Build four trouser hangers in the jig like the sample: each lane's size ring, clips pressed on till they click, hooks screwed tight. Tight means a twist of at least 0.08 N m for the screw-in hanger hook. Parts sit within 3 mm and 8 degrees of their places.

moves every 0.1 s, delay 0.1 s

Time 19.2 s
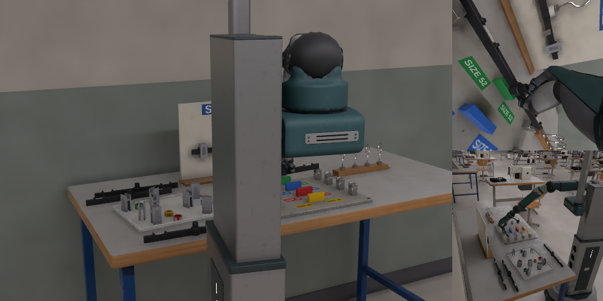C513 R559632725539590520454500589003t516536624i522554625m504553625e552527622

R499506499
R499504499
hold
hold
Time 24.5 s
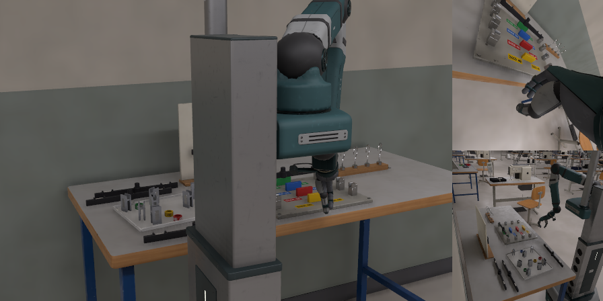C513 R567633628511599498519500598025t515526624i522566625m504567625e564493613

B473498577
B473498578
R500500500 B473498579
R500500500 B473498579
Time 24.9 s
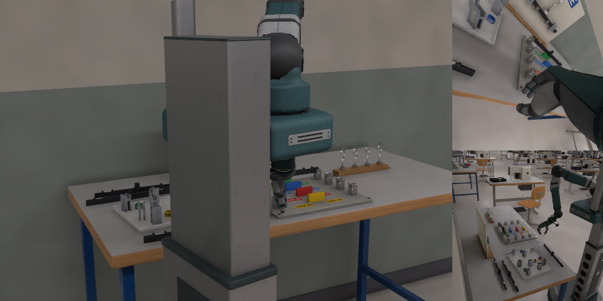C513 R533633629511599501495500600025t515526624i522566625m504567625e534493614

B473498576
B475498570
B477498564
B480498556
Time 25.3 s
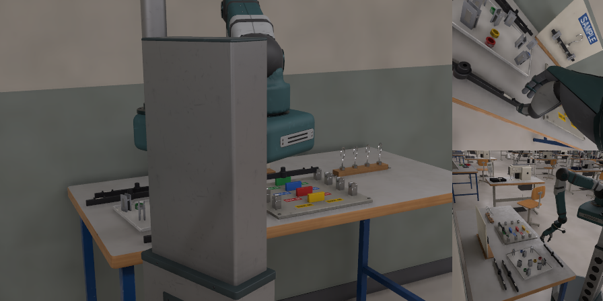C513 R502633623511599503474500597025t515526624i522566625m504567625e506493609

B483499546
R501500500 B487499535
B491499525
B495499515
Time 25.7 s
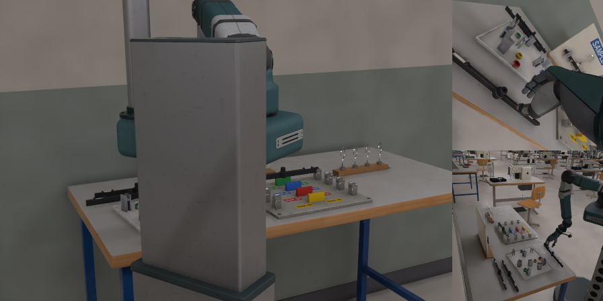C513 R486633617510599504463500593025t515526624i522566625m504567625e492493604

R501500501
hold
hold
hold
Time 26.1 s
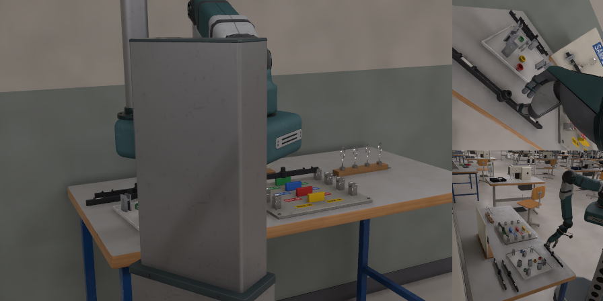C513 R486633617510599504462500593025t515526624i522566625m504567625e491493603

hold
R500500500500500500500 B500500500
hold
hold
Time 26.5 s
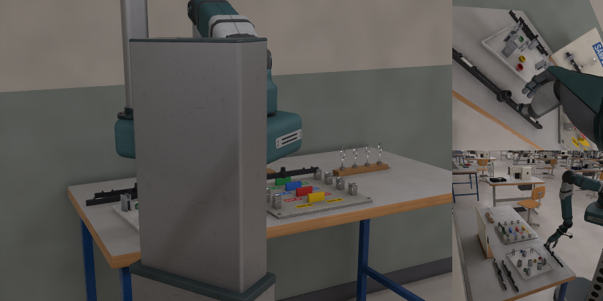C513 R486633617510599504463500593025t515526624i522566625m504567625e491493603

R502513498
R503525497
R503525499
R501518500
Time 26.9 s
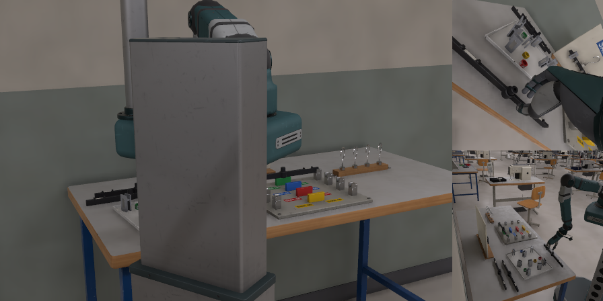C513 R486641616511599504463500593025t515526624i522566625m504567625e491502606

R500510499
hold
hold
hold
Rt500504500i500496500m500495500
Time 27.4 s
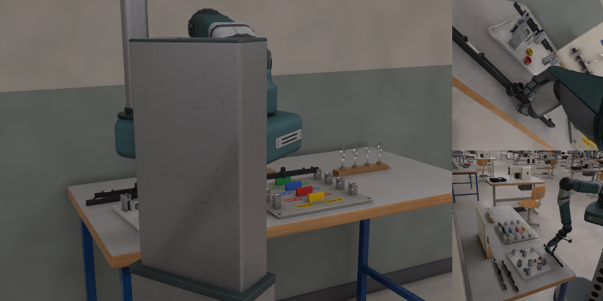C513 R486644616511599504463500593025t515526624i522566625m504567625e491504606

hold
Rt500504500i500496500m500495500
Rt500503500i500496500m500495500
Rt500503500i500496500m500495500
